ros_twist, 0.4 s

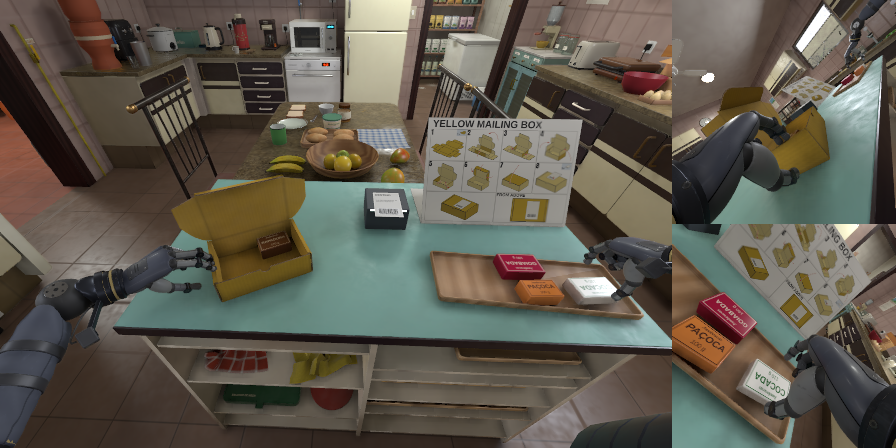R 312 -694 67, 8 -12 -99, 95 -28 11, 49, tips 15 2 125, 15 91 125, 6 43 74, -10 40 66, -22 39 60. L 601 125 55, 20 -69 -69, -14 68 -72, 45, tips 15 -17 125, 23 -77 126, 7 -77 126, -10 -41 66, -21 -39 60. Base. Head -19 40. Camera 130 -28 535, 73 -25 -64, -32 -95 0

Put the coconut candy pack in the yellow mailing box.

right_twist: {linear: {x: 0.000, y: 0.001, z: -0.077}, angular: {x: 0.00, y: 0.00, z: 0.00}}
right_gripper: {position: 0.050}
right_thumb: {thumb_x: 0.000, thumb_y: 0.000, thumb_z: 0.000}
right_index: {index_x: 0.000, index_y: 0.000, index_z: 0.000}
right_middle: {middle_x: 0.000, middle_y: 0.000, middle_z: 0.000}
right_ring: {ring_x: 0.000, ring_y: 0.000, ring_z: 0.000}
right_little: {little_x: 0.000, little_y: 0.000, little_z: 0.000}
left_twist: {linear: {x: 0.000, y: 0.000, z: 0.000}, angular: {x: 0.00, y: 0.00, z: 0.00}}
left_gripper: {position: 0.030}
left_thumb: {thumb_x: 0.000, thumb_y: 0.000, thumb_z: 0.000}
left_index: {index_x: 0.000, index_y: 0.000, index_z: 0.000}
left_middle: {middle_x: 0.000, middle_y: 0.000, middle_z: 0.000}
left_ring: {ring_x: 0.000, ring_y: 0.000, ring_z: 0.000}
left_little: {little_x: 0.000, little_y: 0.000, little_z: 0.000}
cmd_vel: {linear: {x: 0.000, y: 0.000}, angular: {z: 0.000}}
head: {pan: 0.00, tilt: 0.00}
